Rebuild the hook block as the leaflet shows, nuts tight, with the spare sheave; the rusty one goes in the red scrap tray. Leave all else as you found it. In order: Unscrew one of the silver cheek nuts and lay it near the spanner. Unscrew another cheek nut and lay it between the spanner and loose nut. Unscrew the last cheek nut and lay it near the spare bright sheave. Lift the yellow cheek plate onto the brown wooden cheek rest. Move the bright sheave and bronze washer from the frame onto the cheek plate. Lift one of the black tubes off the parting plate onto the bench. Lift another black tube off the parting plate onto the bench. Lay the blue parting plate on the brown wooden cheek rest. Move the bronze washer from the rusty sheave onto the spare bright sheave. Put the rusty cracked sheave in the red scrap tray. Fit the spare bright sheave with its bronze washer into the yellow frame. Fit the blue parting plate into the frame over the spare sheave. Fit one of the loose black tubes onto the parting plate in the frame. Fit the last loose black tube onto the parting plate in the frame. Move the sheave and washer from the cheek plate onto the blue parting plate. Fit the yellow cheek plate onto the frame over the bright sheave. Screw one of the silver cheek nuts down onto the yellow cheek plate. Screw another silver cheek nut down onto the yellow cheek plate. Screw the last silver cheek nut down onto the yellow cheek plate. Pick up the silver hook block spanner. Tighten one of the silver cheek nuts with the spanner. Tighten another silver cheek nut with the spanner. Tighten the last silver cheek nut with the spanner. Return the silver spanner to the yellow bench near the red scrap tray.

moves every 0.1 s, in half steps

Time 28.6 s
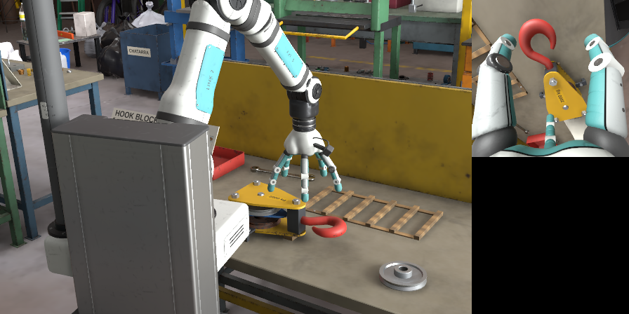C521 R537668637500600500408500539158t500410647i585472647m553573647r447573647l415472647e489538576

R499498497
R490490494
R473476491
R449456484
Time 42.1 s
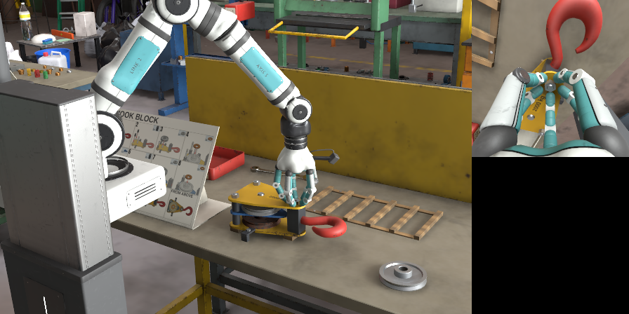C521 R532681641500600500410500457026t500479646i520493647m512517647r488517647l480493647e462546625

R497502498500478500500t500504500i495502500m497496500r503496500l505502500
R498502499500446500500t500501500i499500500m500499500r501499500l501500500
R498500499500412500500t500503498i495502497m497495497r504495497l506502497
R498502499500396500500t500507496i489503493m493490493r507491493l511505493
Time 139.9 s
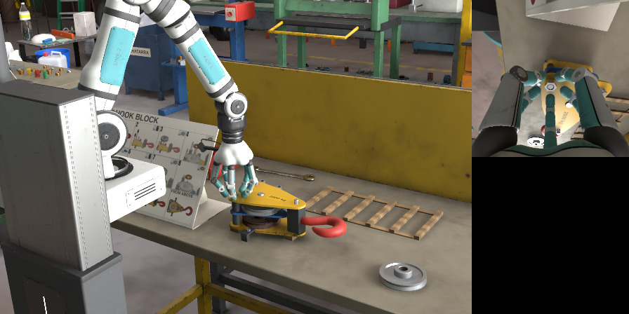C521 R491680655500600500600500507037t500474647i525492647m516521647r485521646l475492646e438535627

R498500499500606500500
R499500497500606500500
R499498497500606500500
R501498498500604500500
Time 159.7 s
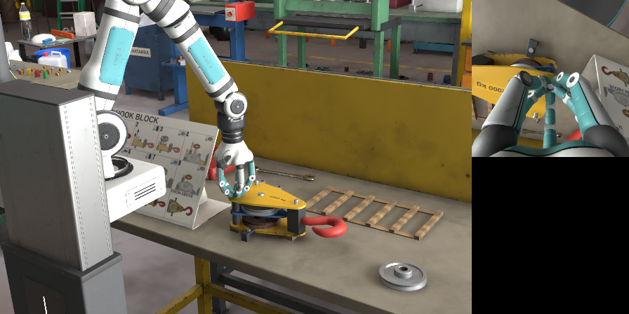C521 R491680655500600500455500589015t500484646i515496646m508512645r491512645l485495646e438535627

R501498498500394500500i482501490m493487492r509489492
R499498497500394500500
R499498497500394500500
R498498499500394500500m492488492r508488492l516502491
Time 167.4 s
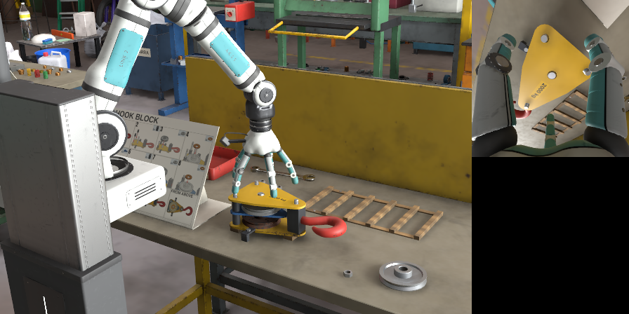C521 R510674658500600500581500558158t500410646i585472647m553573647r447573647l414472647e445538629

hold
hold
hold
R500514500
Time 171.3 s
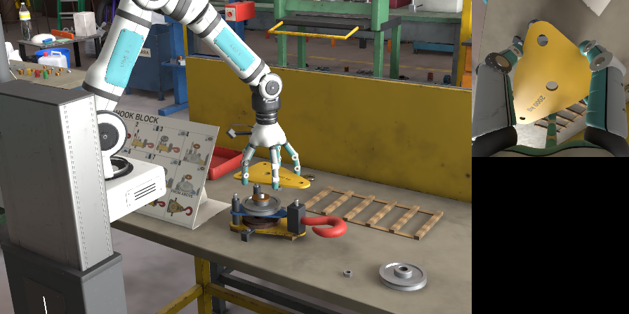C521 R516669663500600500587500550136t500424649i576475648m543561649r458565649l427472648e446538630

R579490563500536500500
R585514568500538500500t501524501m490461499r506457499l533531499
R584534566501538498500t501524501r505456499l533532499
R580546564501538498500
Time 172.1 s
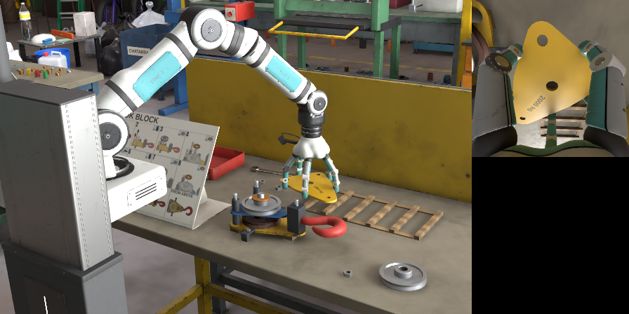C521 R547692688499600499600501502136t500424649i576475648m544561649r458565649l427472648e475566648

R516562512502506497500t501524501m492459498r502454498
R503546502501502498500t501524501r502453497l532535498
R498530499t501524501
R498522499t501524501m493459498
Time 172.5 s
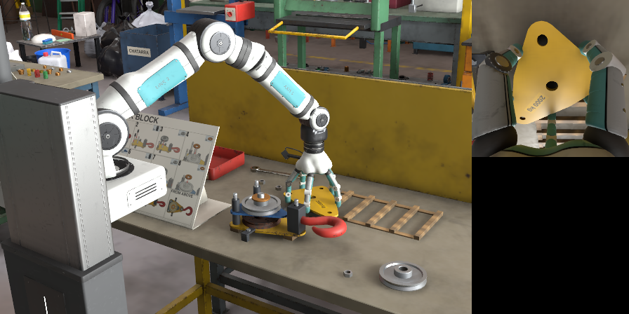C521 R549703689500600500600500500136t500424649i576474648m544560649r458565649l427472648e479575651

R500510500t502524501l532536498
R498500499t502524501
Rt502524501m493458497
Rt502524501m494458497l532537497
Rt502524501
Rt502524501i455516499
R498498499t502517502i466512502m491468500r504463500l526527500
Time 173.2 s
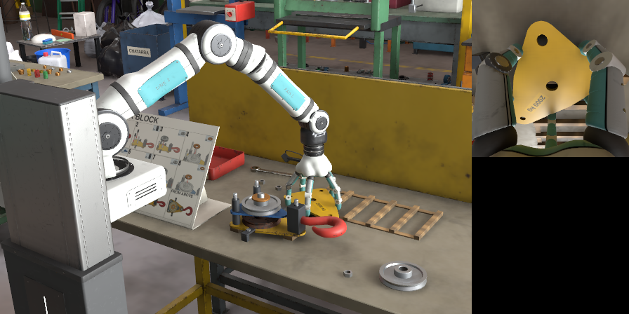C521 R549704689500600500600500501136t500424649i576474648m544560649r458565649l427473648e480576651

Rt501506501i489504502m497490501r503490502l509507502
Rt500499500i501500500m501500500r499500500l499500500
Rm501500500r499500500
Rm501500500r498500500l499501500
Rt500500501i500500501r498500500l499501500
Rt500498500i502499501m502502501r497501501l497501501
Rt500491499i506498500m506506500r493504500l492501500
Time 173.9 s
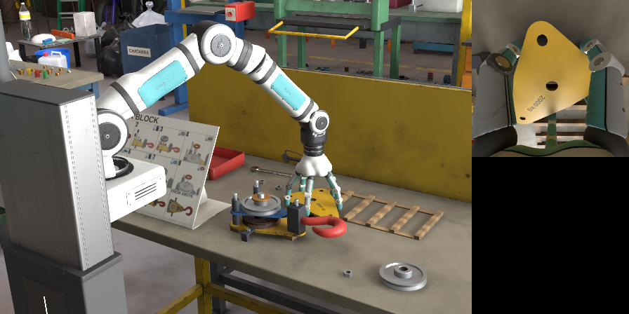C521 R549704689500600500600500501145t500420649i580473648m546564649r455569649l423471648e480576651

Rt500487497i506499499m507509498r492505499l490501499
Rt500491498l494501499
Rt500497499r497501499
Rm501502499r498500499
hold
Rl499500499
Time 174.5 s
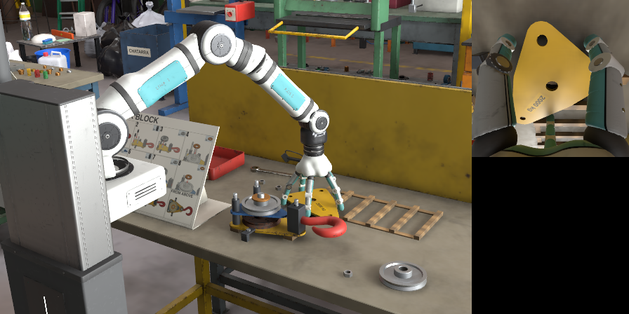C521 R549704689500600500600500501158t500410647i585472647m553572647r447572647l415472647e480576651

hold
hold
R498478499t500504500i497501500m498498500r502498500l503501500
R497454498t500507500i494502500m496495500r504495500l506502500
R492426493500498500500t500510500i491503500m495493500r505492500l509503500
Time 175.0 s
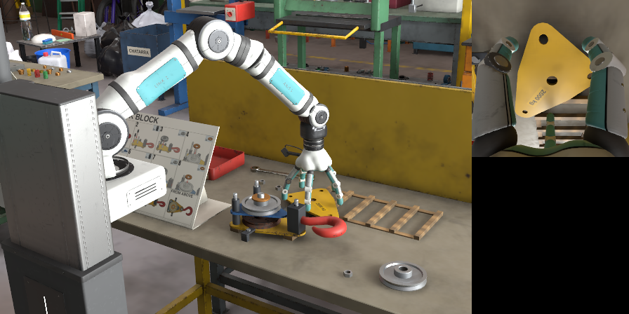C521 R548698689500600500600500501153t500415647i580474647m550568647r450569647l419473647e479573651

R483410485500494500500t500510500i490504500m494492500r506492500l510504500
R465398472500486500500t500509500i490504500m494492500r506491500l510504500
R446396458500476500500t500506500i497501500m498497500r502497500l504502500
R428408445500468500500t500504500i496501500m498498500r502497500l504501500
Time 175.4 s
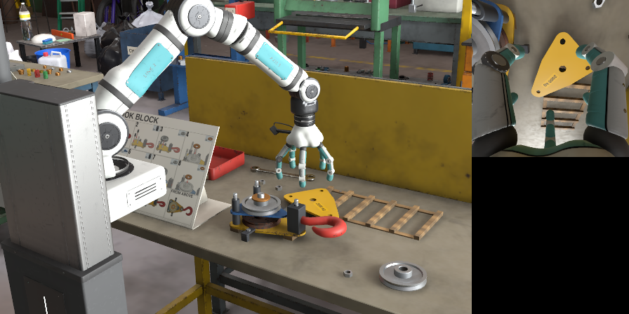C521 R540677682501600500599499514133t500426647i571477647m544561647r456560647l429477647e468557644

R415428435499462502500t500498500i500500499m500500499r500500499l501500500
R407452430499458502500t500501501i488504501m493491501r507490501l512504501
R404470426499458502500t500498500i500500499m501500500r500500499l501500500
R406492427499460502500t500502500i500500499m500499500r501500500
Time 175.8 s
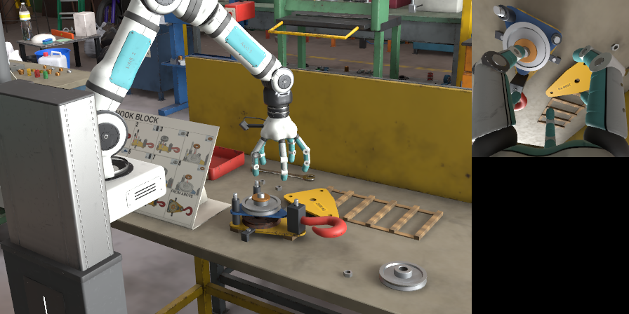C521 R520668667501600501590499543127t500426647i566479647m542557648r459556647l435479647e451542633

R414512434499462502500t500508500i492503500m495492500r505493500l508502500
R438536451499472502500t500517500i478507500m485480499r514481500l522507499
R464550471499484502500t500500499i501500500m501501499r499501499l499500499
R485560486i510497499m506508499r494508499l490497499
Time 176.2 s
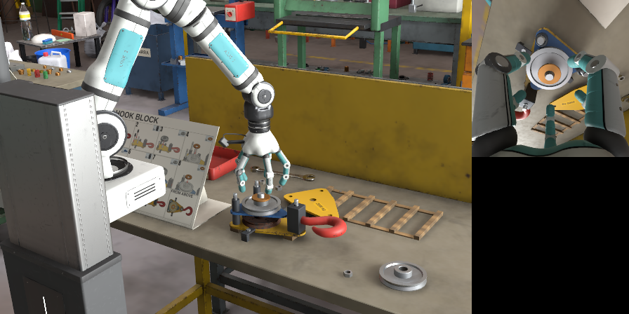C521 R509676659500600501581499558109t500434647i558481647m536549647r464549647l443481647e446538629

R496564495i514495499
R498558499
R500548500
R500536500i501500500
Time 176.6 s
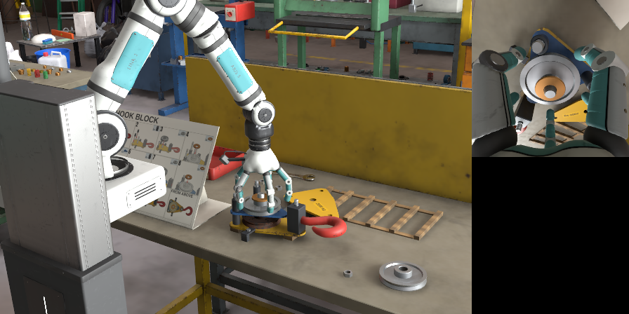C521 R509689659500600500581500558127t500428646i568478646m542558647r458558646l432478646e454543633

R498524499
R498512499
R499502497
hold
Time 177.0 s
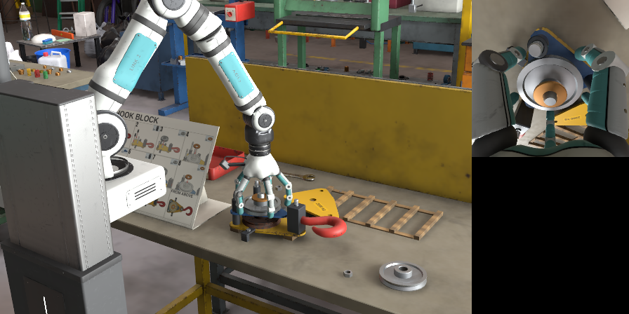C521 R509691658500600500581500558127t500428646i568478646m542558647r458558646l432478646e456544634

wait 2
Rt500504500i496501500m498497500r503497500l504501500
Rt500508500i492502500m496494500r505494500l507502500
Rt500511500i490503500m494492500r506491500l510503500
Rt500510500i489504500m493491500r507490500l511504500
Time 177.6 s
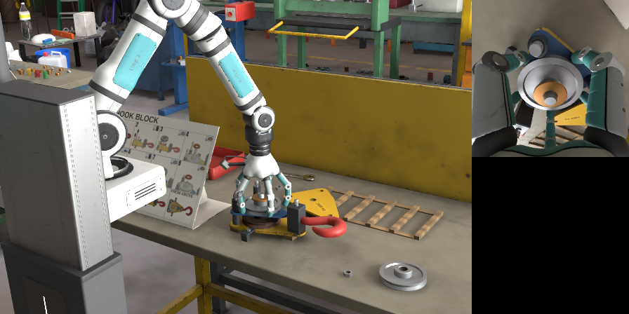C521 R509691658500600500581500558111t500437646i560480646m538552647r463551646l439480646e456544634

Ri489504500m493491500r506491500l511504500
Rt500500501i495502500m497496500r503496500l505502500
Rt500494500i499500500m499499500r501499500l501500500
Rt500505500i485505499m491488499r509487499l515505499
Rt500518498i470510494m482475494r518475494l530510494
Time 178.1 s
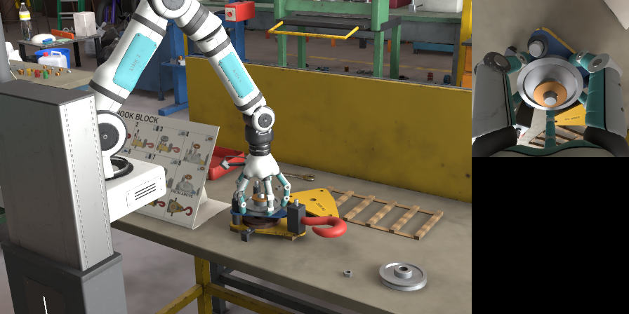C521 R509691658500600500581500558104t500437647i557481646m535547647r466547646l444482646e456544634

Rt500527495i460513488m476467488r524467488l539513488
Rt500524496
Rm478470489
Ri462512489r522470489l536512489
Rt500522496r522471489
Ri463511489
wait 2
Rr521471490l535512490
hold
R498492499
hold
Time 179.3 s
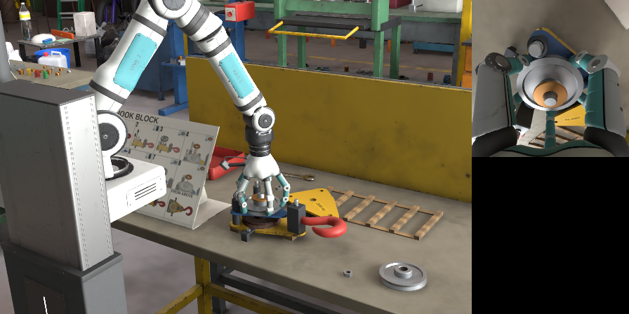C521 R509691658500600500581500558096t500441646i554483646m532544646r468544646l447483646e456545634

R498492499
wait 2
R498474499
R498454499
R498440499
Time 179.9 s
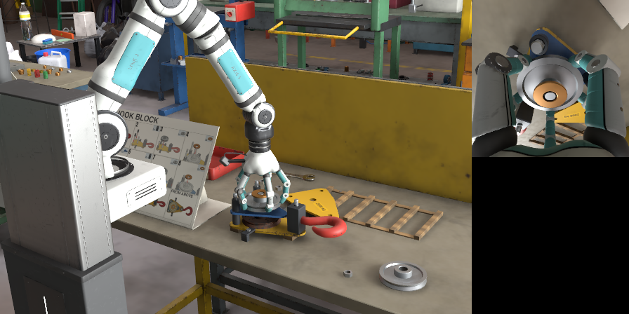C521 R509687659500600500581500558096t500441646i554483646m532544646r468544646l447483646e453542633

R498432499
R498432499
R503438502
R523448516500506500500
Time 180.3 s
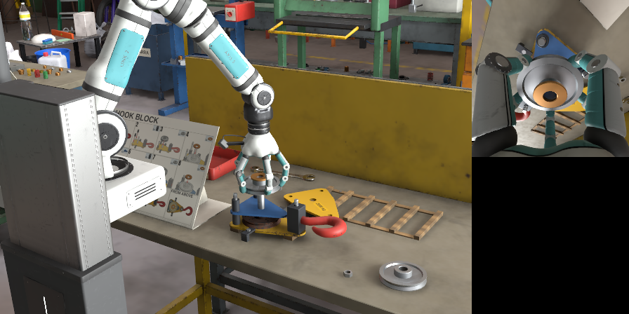C521 R509674659500600500581500558096t500441646i554482646m532544646r468544646l447483646e445538629

R549460532500514500500
R575480550500520500500
R592500560500524500500r522471489
R598518566500526500500
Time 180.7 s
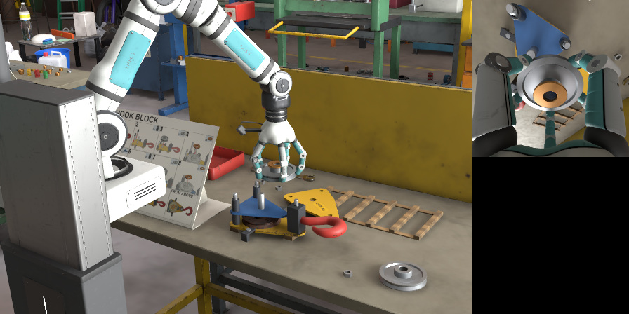C521 R524671669500600500589500546096t500441646i554482646m533544646r468544646l447483646e453543634

R596532565500526500500
R591550562501526498500
R584562555501524498500
R563572542501518498500
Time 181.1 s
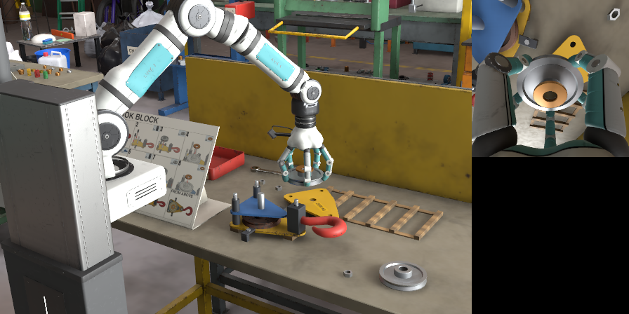C521 R544682682499600499596501529096t500441646i554482646m533544646r468544646l447483646e471560644

R544574528502512497500
R521564515
R507546504
R498528499
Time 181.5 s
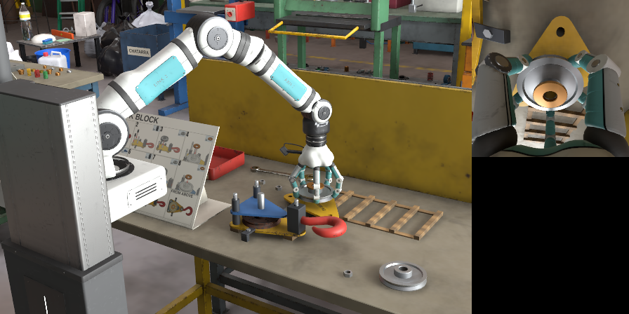C521 R550697686500600500597500524096t500441646i554482646m533544646r468544646l447483646e478572649

R497518498
R498506499
hold
hold
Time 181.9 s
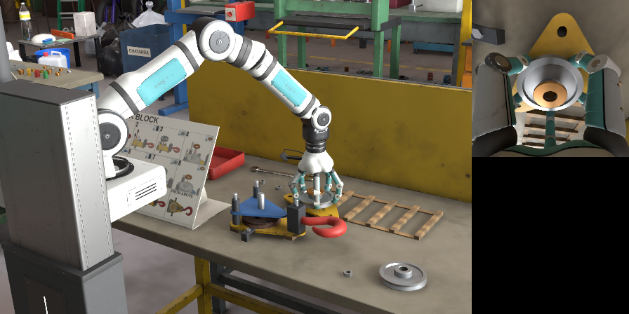C521 R550701686500600500597500524096t500441646i554482646m533544646r468544646l447483646e479573649

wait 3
R498494499
hold
R497494501
hold
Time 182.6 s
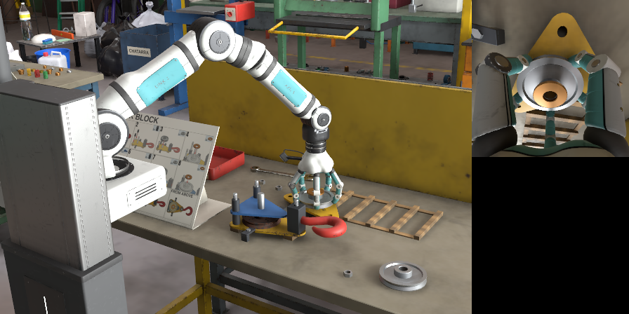C521 R550701686500600500597500524096t500441646i554482646m533544646r468544646l447483646e479574649

hold
R498498499t500517498i471508494m483477494r517478494l527509494
Rt500506500i490503499m494492499r506492499l510503499
Rt500499500i500500501m500500501r500500501l500500501
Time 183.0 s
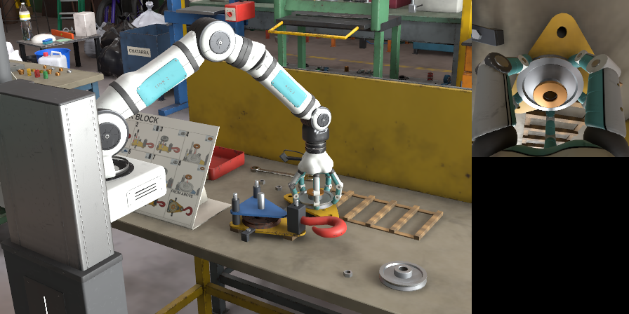C521 R550701686500600500597499524096t500441646i554482646m533544646r468544646l447483646e480574649

Ri501500500m500501500r500501500
Rl500501500
Rt500499500m500500499r500500499l500500499
Rt500498500i501500500m501501500r499501500l498499500
Rt500494500i505498500m504506500r495506500l493498500
Rt500491500i510497500m507511500r492511500l488496500
Rt500494500m506508500r493509500l491497500
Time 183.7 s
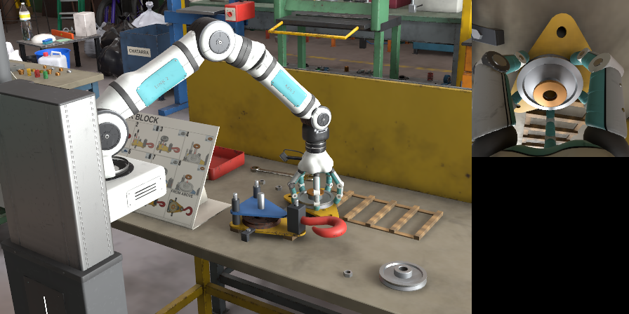C521 R550701687501600500597499524114t500433647i561480647m538551647r463551647l439480647e480574649

Rt500498500i504498500m503504500r497504500l496499500
Rt500501500i501500500
Ri499500500
hold
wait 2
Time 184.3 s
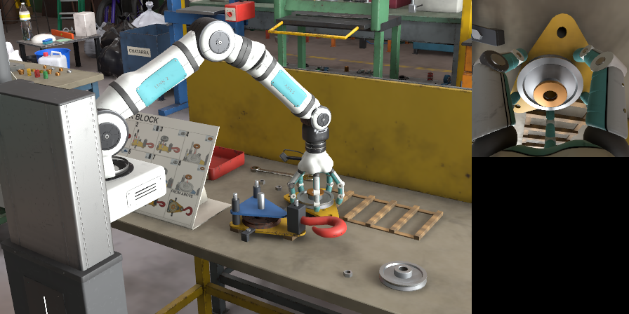C521 R550701686500600500597500524122t500431647i565479647m541556647r459556647l435479647e480574649

R499478497t500503500i497501500m498498500r502497500l503501500
R499456497t500507500i493502500m496495500r504494500l506502500
R498442499t500510500i491503500m494492500r506492500l509503500
R496438500t500510500i489504500m493491500r507491500l511504500
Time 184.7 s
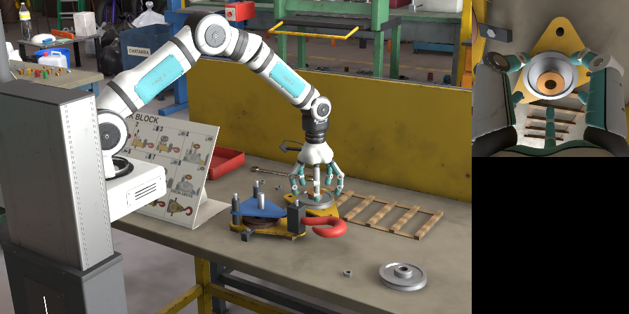C521 R550692686501600500597499524107t500439647i558481647m536550647r464549647l441481647e477570648

R488434497500498500500i489504500m493491500r507491500l511504500
R472430492500494500500t500505500i489504500m493490500r507491500l511504500
R439428485499486502500t500504500i489504500m493490500r507490500l511503500
R410430479499478502500t500507500i489504500m493490500r507490500l511503500
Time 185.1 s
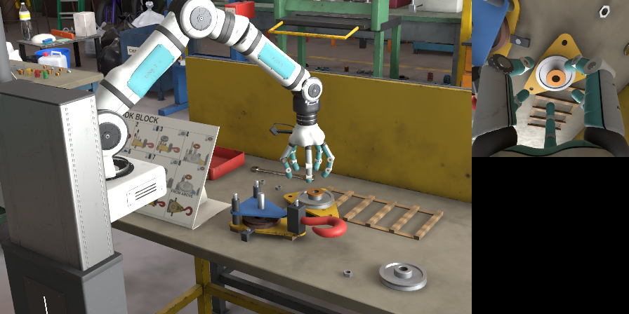C521 R541678684500600500595500531084t500446647i546486647m528539647r472539647l454485647e469558645

R390440474500472500500t500509500i488503500m493490500r507490500l512504500
R381452473500470500500t500511500i488503500m493490500r507490500l512504500
R381470473499470502500t500511500i488503500m493490500r507490500l512504500
R388488473499472502500t500511500i490503500m493491500r506491500l511503500
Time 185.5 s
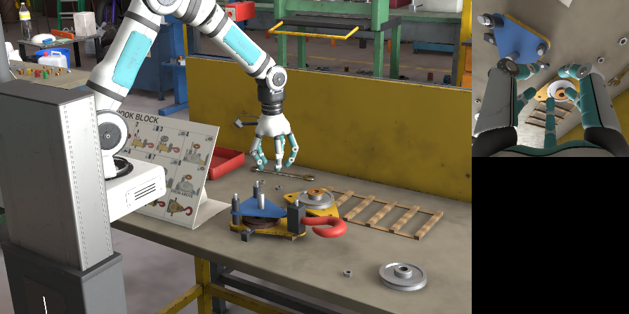C521 R516669679501600500586499551056t500459647i532489647m520527647r480527647l468490647e451543638

R416514477499478502500t500511500i495502500m497495500r503496500l505502500
R447534487499486502500t500511500i496502500m497497500r503497500l504501500
R475552495t500504498i492503497m495493497r505494497l508503497
R492562498501498503500t500501500i499501500m499499500r501499500l502501500
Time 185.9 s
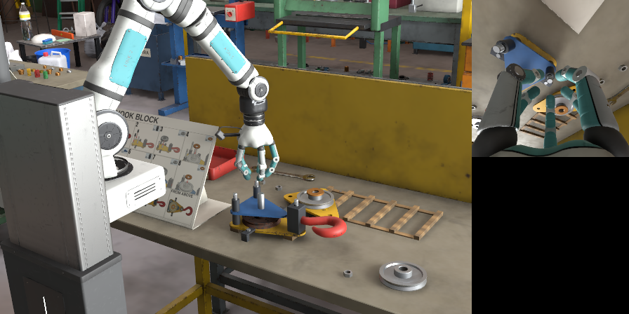C521 R506677677500600500581500558039t500469646i525492646m515521646r485521646l475492646e446540637

R499560497t500502500
R499548497t500505499i495502498m497495498r503496498l505502498
R499534497501500498500t500512495i484505492m490486492r510486492l516505492
R499524497t500501500i501499500m501501500r499501500l498499500
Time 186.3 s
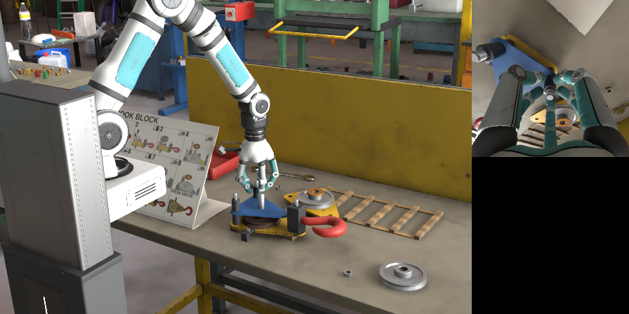C521 R506687676500600500581500558023t500477643i517495642m510514642r490515642l483495643e453545641

R498512499r496505503
R498504499t500495503i511496505m507510505r493509505l489496505
Ri505498502m503505502r497504502l495498502
Rm501502501
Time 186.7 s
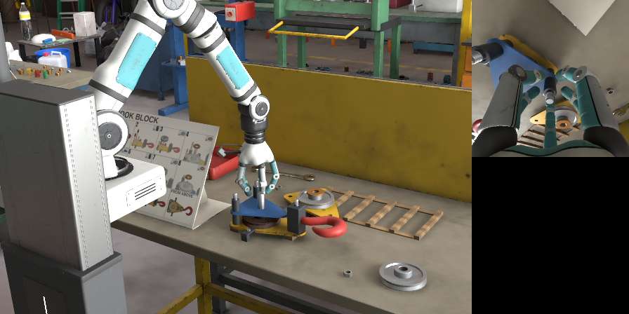C521 R506689677500600500581499558040t500472646i527491647m517523647r484522647l473491647e454545642

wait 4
R501500498
hold
hold
hold
Rt500503500i497501500m498497500r502497500l504501500
Rt500507500i494502500m496494500r504494500l507503500
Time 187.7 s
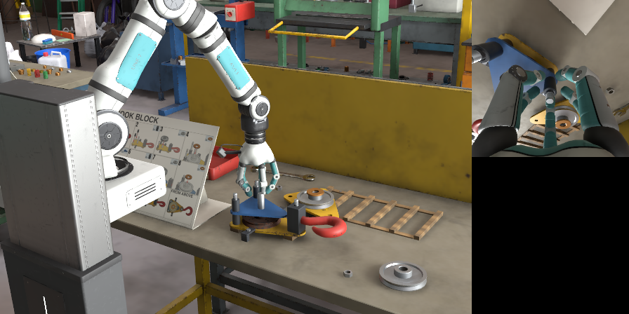C521 R506689677500600500581499558038t500474646i526491647m516522647r484522647l475491647e454546642

Rt500509500i491503500m494491500r506492500l510504500
Rt500508500i492503500r505493500
Rt500505498i492503496m495493496r505493496l508503496
Rt500501500i499501499m499498499r501499499l502500499
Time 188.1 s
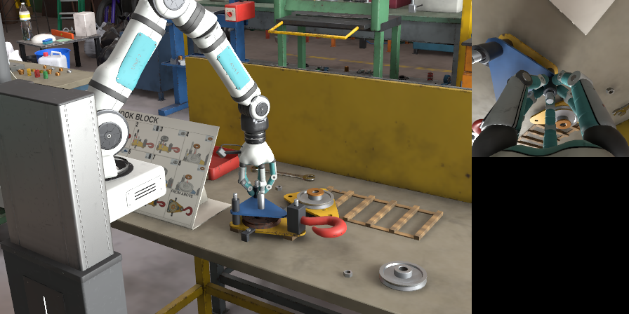C521 R506689677500600500581499558019t500482646i517494646m510514646r490514646l483495646e454546642

Rr500499500
Rt500506497i491503496m494493496r505493496l509503496
Rt500514493i481506490m488484489r512484489l519506489
Rt500516491i479507487m486482486r513482486l522507486
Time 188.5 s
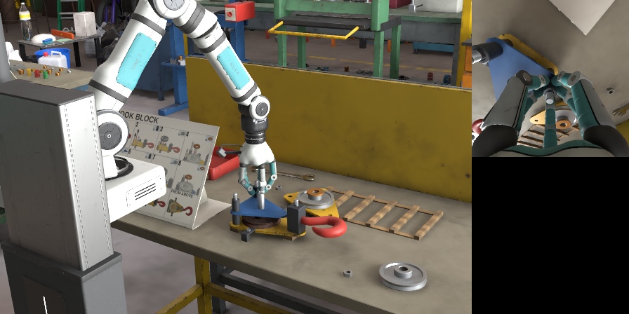C521 R506689677500600500581499558016t500483646i516495645m509512645r491513645l485495646e454546642

hold
Ri480506487m487483486l521508486
Rt500515491i479505487m487482486r512482487
Rr512482486l522508485
Ri478506486
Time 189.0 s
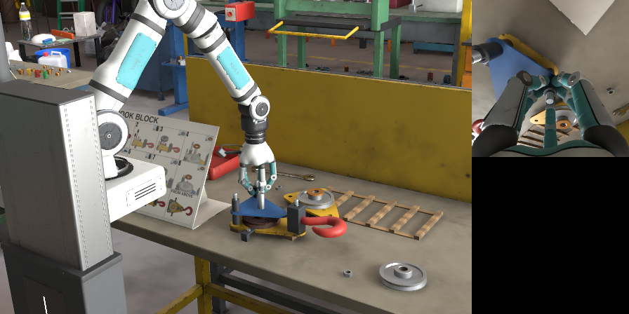C521 R506689677500600500581499558015t500483645i516496645m509512645r491512645l485495645e454546642

R499488497t500516490i478506485m487481485r513481485l523509484
R499468497i477506485
R499452497
R498444499
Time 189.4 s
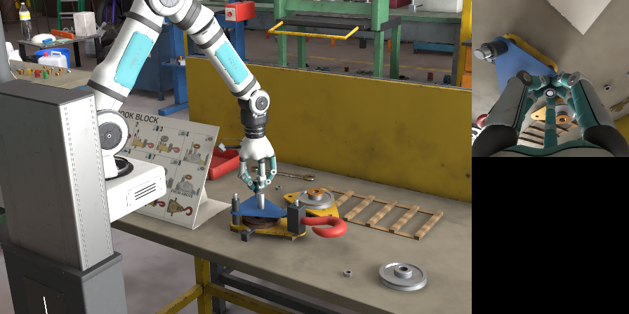C521 R506683676501600501581499558015t500484645i516496645m509512645r492513645l485495645e451543639

R498442499
R498442499
R506448501
R518456509500498500500
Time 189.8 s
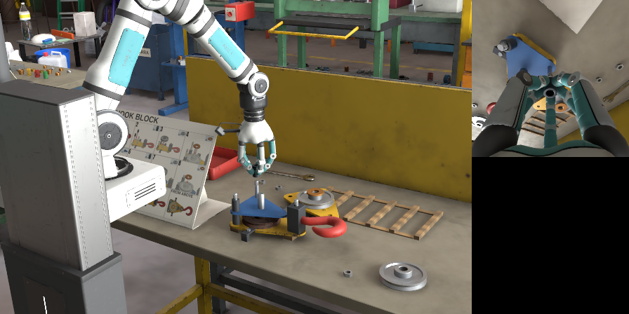C521 R506671677501600501581499558015t500484645i516496645m509512645r492513645l485495645e444539635

R538474523
R560500543500496500500m486481484r512480485
R562530563499492502500
R546554579500492500500
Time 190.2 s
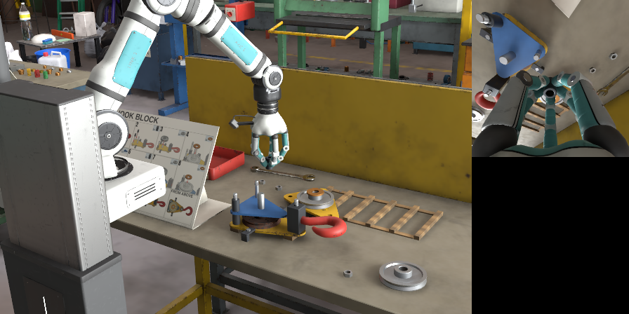C521 R517671686500600500579500561015t500484645i515496645m509512645r491512645l485495645e452544641

R515570588501492498500
R480580588501492498500
R459582576501494498500
R452578560501494498500
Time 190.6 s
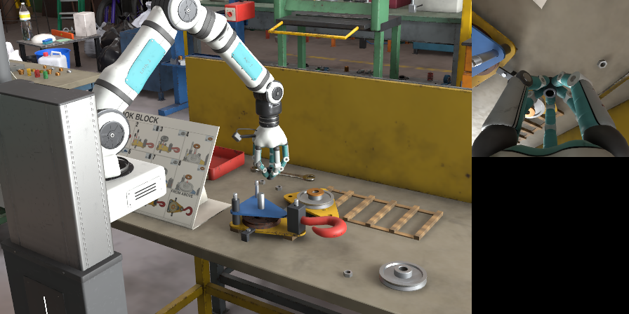C521 R516688704500600499576500565015t500484645i515496645m509512645r491512645l485495645e459556655

R460568539
R478556517
R491542504
R498530499
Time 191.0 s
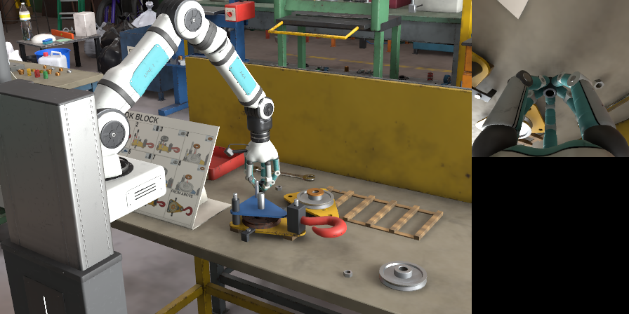C521 R511701710500600499575500566015t500484645i515496645m509512645r491512645l485495645e461562662

R499518497i477505484m487481485r511480485l523510483
hold
hold
hold
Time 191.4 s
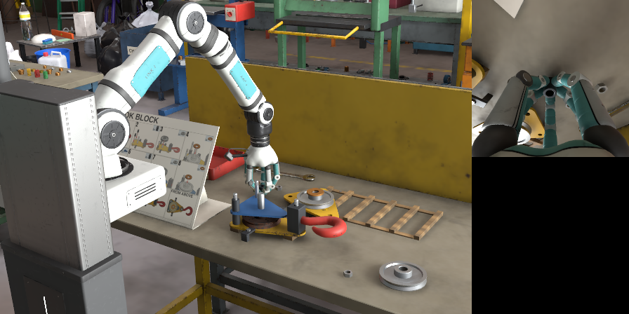C521 R510703709501600500575500567015t500483645i516495645m509512645r491512645l485495645e462564662

Rt500508495i488503493m493490493r506489493l513505492
Rt500499500i499500500m500499500r500499500l501500500
Ri501500500m500501500r500501500l499500500
Rm500501500r500501500
Rt500500499i500500499m500500499r500500499l500500499
Rt500499499i500500499m500500499r499500499l499500499
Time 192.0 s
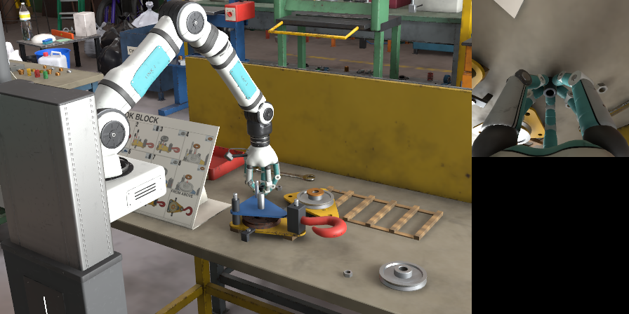C521 R510703709501600500575500567020t500482646i518495645m510514646r490514646l483494646e462564662

Rt500495500i504498500m503504500r497504500l495499500
Rt500491500i508497500m506508500r494508500l491497500
Rt500493501i508497501m505507501r495507501l492498501
Ri505498501l495498501
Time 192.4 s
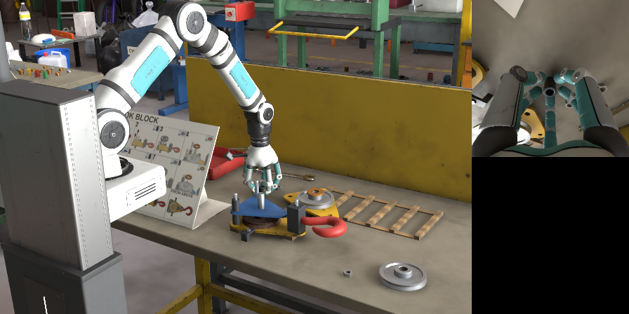C521 R510703709501600500575500567034t500474646i524493645m514520646r486520645l476492646e462564662

hold
hold
R498478499t500499501i501499501m501502501r499501501
R498456499l499500500
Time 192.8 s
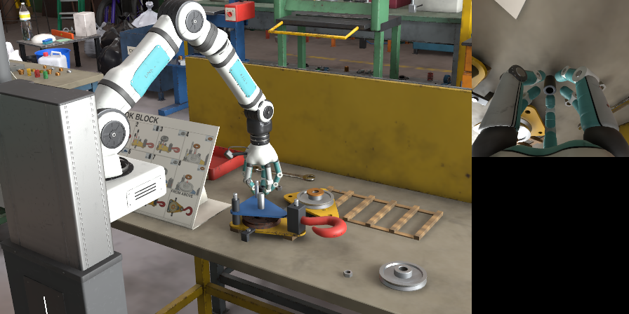C521 R510700710501600500575500567039t500472647i526491646m516522647r484522646l474491646e461563662

R501444498t500499500m501501500
R505444491
R522446471
R543448449
